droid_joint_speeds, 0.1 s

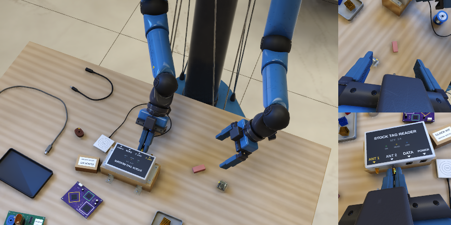R joints -19 -1 91 -28 -53 39, 564 -138 58, 69 -16 -70, -19 -98 4, 8. L joints 3 15 89 34 -94 -73, 557 116 125, 15 -56 -82, -97 -25 -1, 94. Torso joints 749. Base. Camera 1398 35 1495, -57 -7 -82, -19 98 5

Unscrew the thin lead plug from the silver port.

[-0.58, 0.48, -0.86, -1.46, -0.92, 0.01, 0.94, 0.00, -0.01, 0.02, 0.00, 0.00, 0.01, 0.00, 0.000, 0.000, 0.000, 0.00]
